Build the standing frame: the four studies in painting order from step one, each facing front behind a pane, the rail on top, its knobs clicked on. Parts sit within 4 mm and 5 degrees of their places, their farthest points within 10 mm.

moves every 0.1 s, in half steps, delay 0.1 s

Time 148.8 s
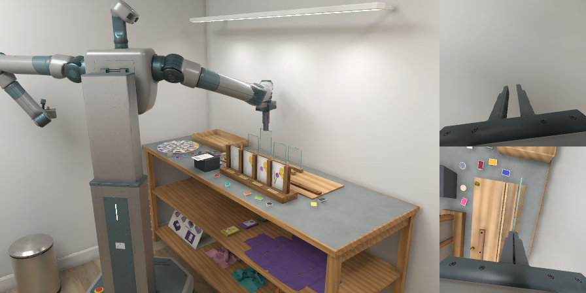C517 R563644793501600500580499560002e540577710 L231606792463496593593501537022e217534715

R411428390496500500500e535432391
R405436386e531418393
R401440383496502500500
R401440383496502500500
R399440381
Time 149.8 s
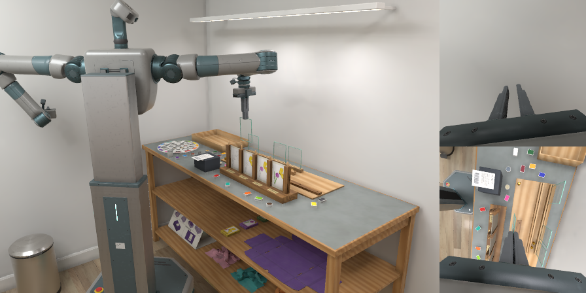C517 R528618751504600497580499560002e548532674 L231606792463496593593501537022e217534715

R414478414498502502500
R437502439
R460522464
R481534483
R492536492
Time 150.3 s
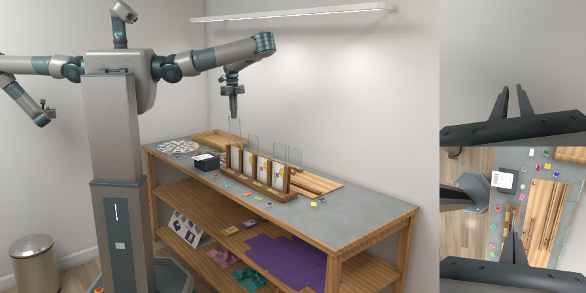C517 R513614736504600495581499559002e545516668 L230606792463496593593501537022e217534715

R498526496
R500514496
hold
hold
hold
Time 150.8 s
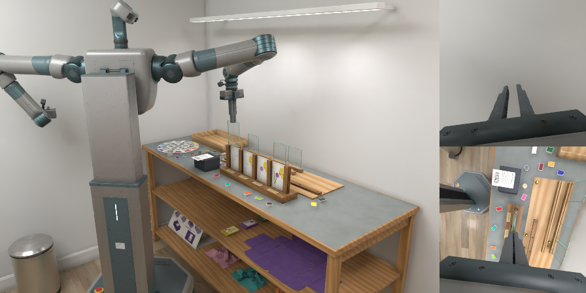C517 R512619735503600495581500559002e546519669 L231606792463496593593501537022e217534715

hold
hold
R502502496500498500500
R504506494500496500500
R504508494
R502510496
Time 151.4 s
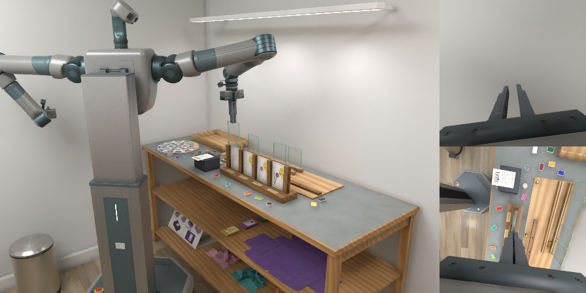C517 R512620735503600495580500560002e546519669 L231606792463496593593501537022e217534715

R498508500
R496508502
R498508502
R498508500
R500510496502500500500
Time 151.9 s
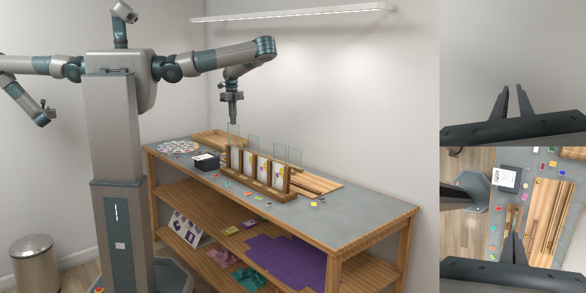C517 R512622735504600495580500560002e546521669 L231606792463496593593501537022e217534715

R502508494504500502500
R504508492506500504500
R504504492
hold
hold
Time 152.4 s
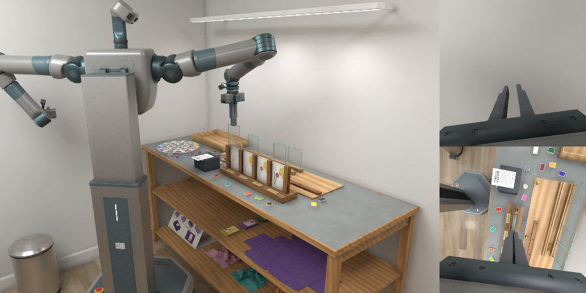C517 R513624734502600497580500560002e546518668 L231606792463496593593501537022e217534715

hold
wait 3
R500496496
hold
R498498496
R498498496
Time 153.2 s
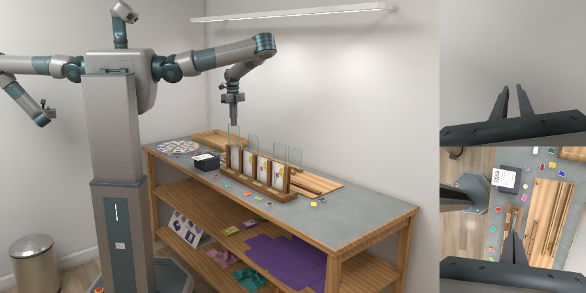C517 R513624734502600497580500560002e545517668 L231606792463496593593501537022e217534715

hold
hold
R502508494502500500500
R504520492504500502500
R504536490
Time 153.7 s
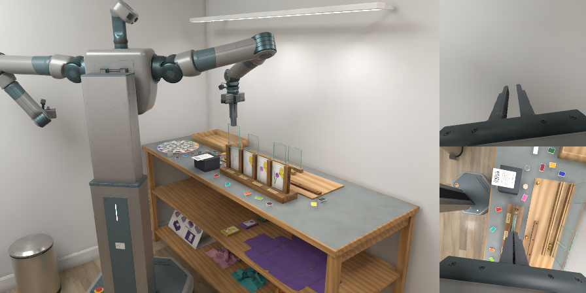C517 R513624734502600498580500560002e545517668 L231606792463496593593501537022e217534715

R504550492504500502500
R500568494
R500582496
R500590496
R500592498
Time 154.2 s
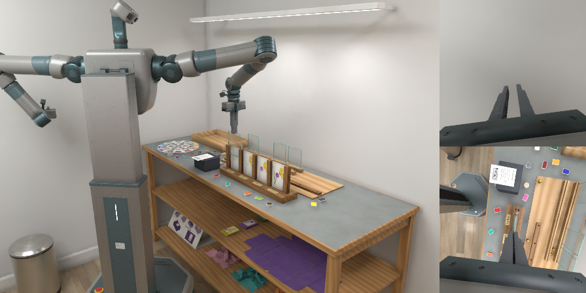C517 R513636733500600500580500560002e546522669 L231606792463496593593501537022e217534715

R500586496
R500576498
R500558496
R500540498
R500522498500498500500
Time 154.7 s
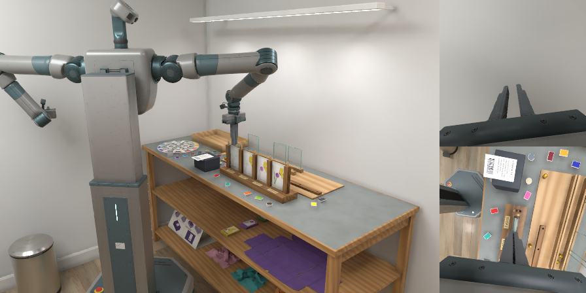C517 R513651733501600500580500560002e548535673 L231606792463496593593501537022e217534715

R500510498500498500524
hold
hold
hold
R500494498
R500476500
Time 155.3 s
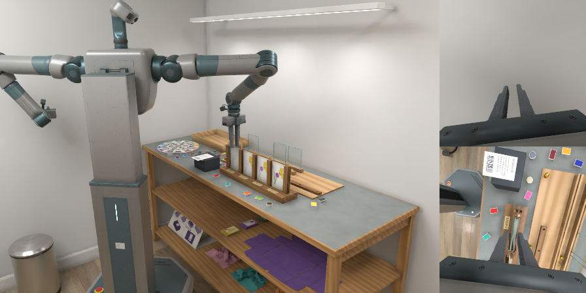C517 R513654733501600500580500561026e549537673 L231606792463496593593501537022e217534715

R504456508
R516452541
R532462580
R545482614
R554500635
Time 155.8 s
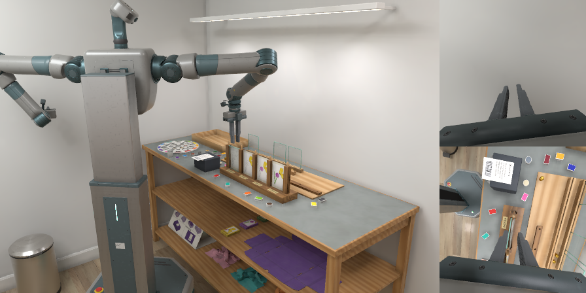C517 R515647738501600500579499561026e549536674 L230606792463496593593501537022e217534715

R556510641
R556516643
R556516643
R556516643
R558516645
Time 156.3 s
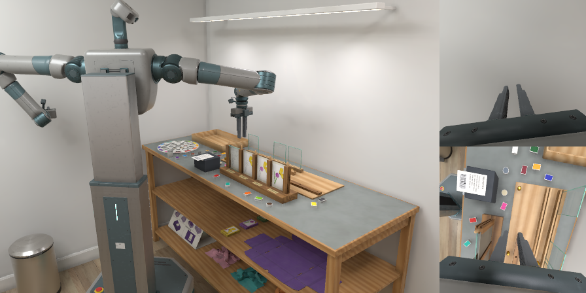C517 R526649765500600499579501561026e547562685 L231606792463496593593501537022e217534715

R558516645
R558516645
R558516645
R558516643
R556516637
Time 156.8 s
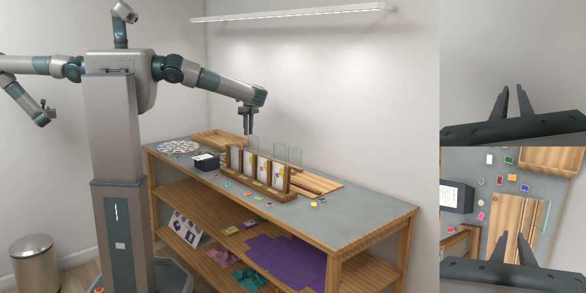C517 R537652793499600499580501561026e539580709 L231606792463496593593501537022e217534715

R547514616
R538508590
R526504555
hold
hold
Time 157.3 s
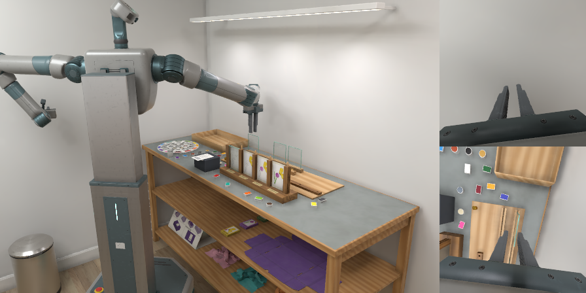C517 R545655816499600499579501561026e529583732 L231606792463496593593501537022e217534715

hold
hold
R500500498500500500500
hold
hold
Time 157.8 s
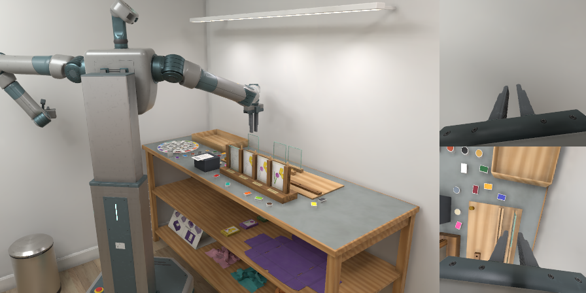C517 R547655817500600500579500561026e529583733 L231606792463496593593501537022e217534715

R500512500
R500526502
R498536502
R498536502
R500524498
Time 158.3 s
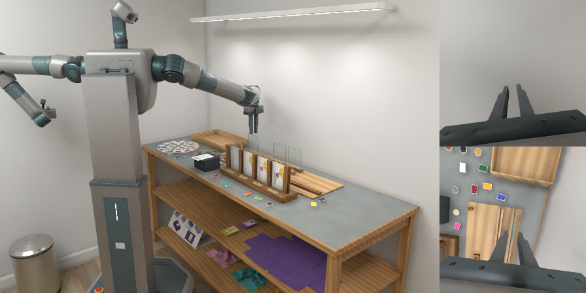C517 R546658817500600500579500561026e527584735 L231606792463496593593501537022e217534715

R500514498
hold
R500500498
hold
R500498498500502500474
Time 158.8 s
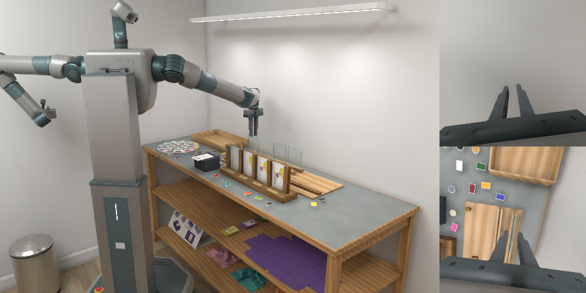C517 R546662817500600500579500561026e527585735 L231606792463496593593501537022e217534715

hold
hold
hold
R500492498
R500478498
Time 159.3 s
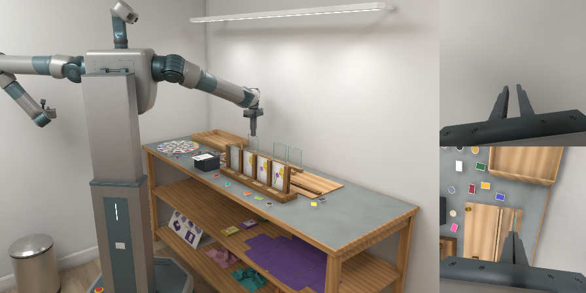C517 R546661817500600500580500560002e526585735 L231606792463496593593501537022e217534715

R500464498
R500452498
R500434496
R500408492
R497394472
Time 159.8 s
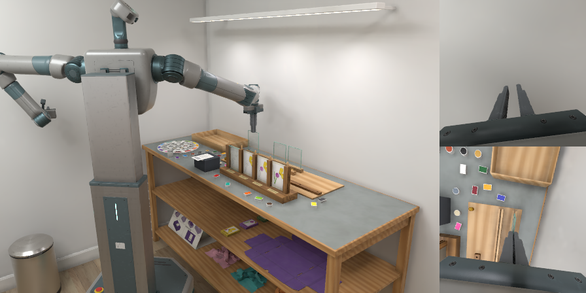C517 R546654817500600500580500560002e528582734 L231606792463496593593501537022e217534715

R493396436
R491414397502500502500
R490432369
R488448355
R487454349500500504500
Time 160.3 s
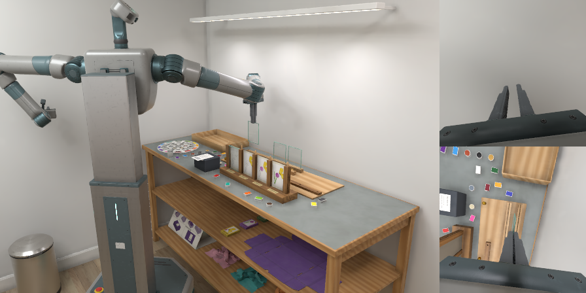C517 R545636803501600501580499560002e538575720 L231606792463496593593501537022e217534715

R485458349
R485458349500500504500
R485458349
R485458349502502504500
R485458349
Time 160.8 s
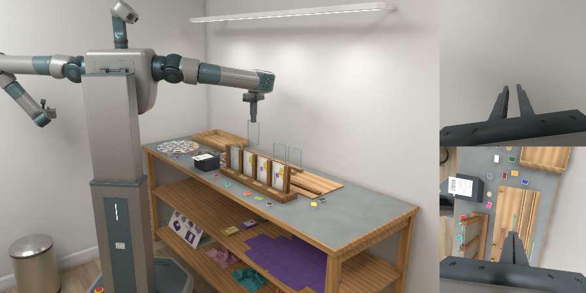C517 R543628774500600502580499560002e548559690 L231606792463496593593501537022e217534715

R485458349
R483456349502500504500
R485456349
R485456347
R487456347502502504500
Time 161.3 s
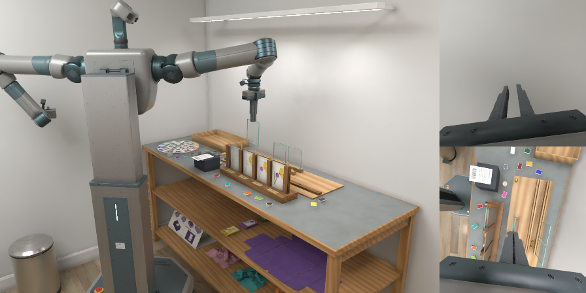C517 R540621745498600503580499560002e546523667 L231606792463496593593501537022e217534715

R485458347e426372401
R485458349
R474466363
R461480390
R455500422500500502500
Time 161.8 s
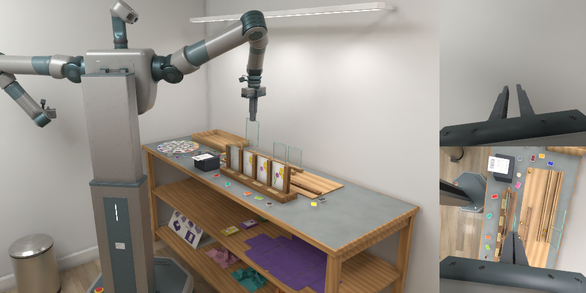C517 R537613717497600505581500559002e532497648 L231606792463496593593501537022e217534715

R464518454
R479530477
R490536492
R498532496
hold
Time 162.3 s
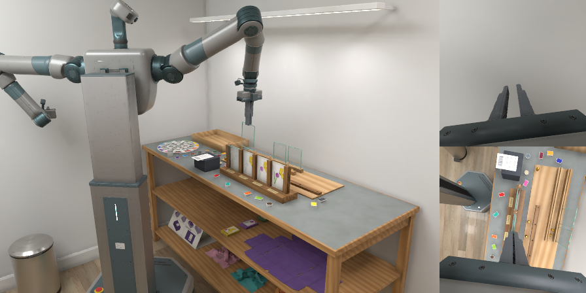C517 R531617709496600504581500559002e528493643 L231606792463496593593501537022e217534715

R500508498
hold
hold
hold
hold
hold
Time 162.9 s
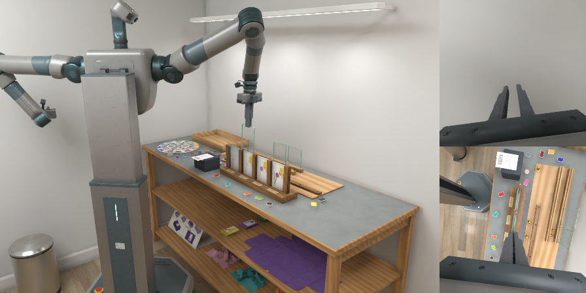C517 R531619709496600504581500559002e529494644 L231606792463496593593501537022e217534715

hold
hold
R502500500
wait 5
R500502498
R500506500
R500510500
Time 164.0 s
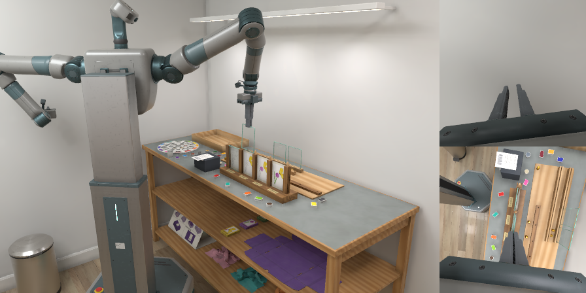C517 R531619709496600504581500559002e529494644 L231606792463496593593501537022e217534715

R500512500
R502510496
R504508492
R504508492
R502508496
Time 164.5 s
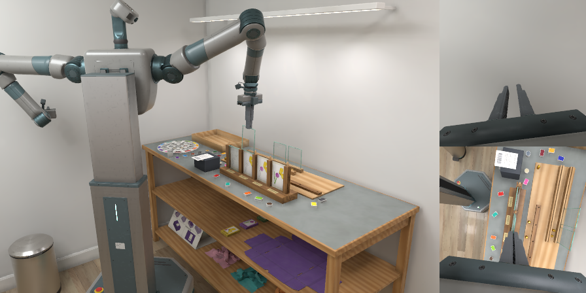C517 R532621709496600504581500559002e530495645 L231606792463496593593501537022e217534715

R500508500498498498500
R498508504496500496500
R496508506494500494500
R496506504496500496500
R498502502
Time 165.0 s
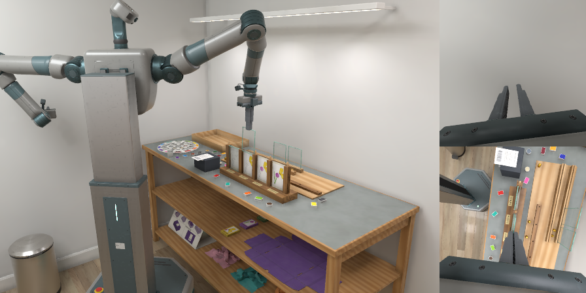C517 R532623709498600503580500559002e532496647 L231606792463496593593501537022e217534715

hold
hold
R498508502498500498500
R496520504496500498500
R496536506
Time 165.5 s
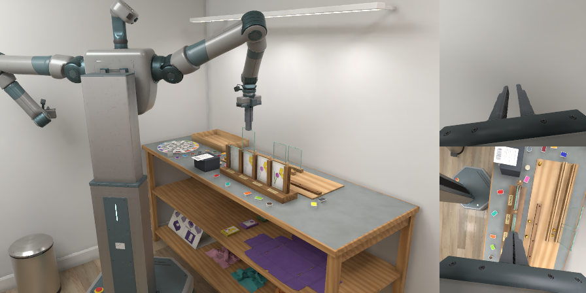C517 R531624710499600502580500560002e532497648 L231606792463496593593501537022e217534715

R498550504496500500500
R498566502
R498580500
R498590498
R498594498
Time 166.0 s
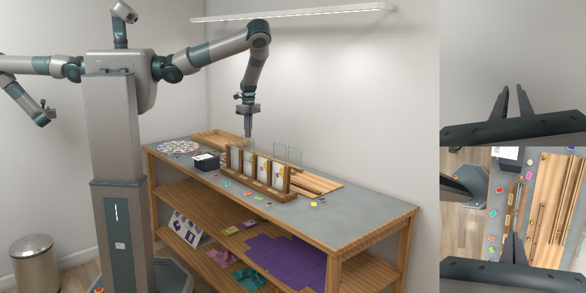C517 R531636711499600499580501560002e538505653 L231606792463496593593501537022e217534715

R498588498
R498576498
R500558498
R500540498
R500522498
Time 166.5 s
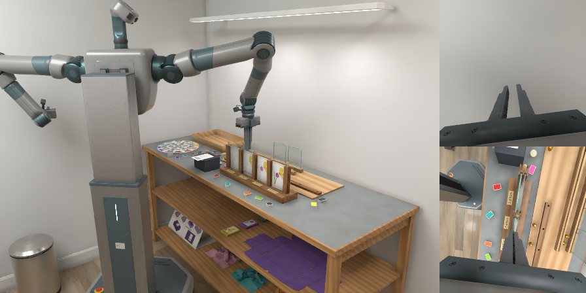C517 R530651711499600499580501560002e543517659 L231606792463496593593501537022e217534715

R500510498500500498524
hold
hold
R500498498500500500500
hold
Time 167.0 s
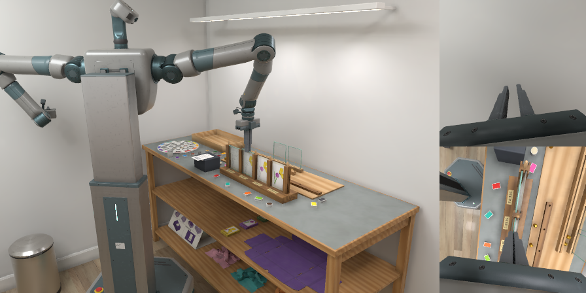C517 R530654711500600499580500560002e544519660 L231606792463496593593501537022e217534715

hold
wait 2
R500496498
R500476500
R506456506
R530452535
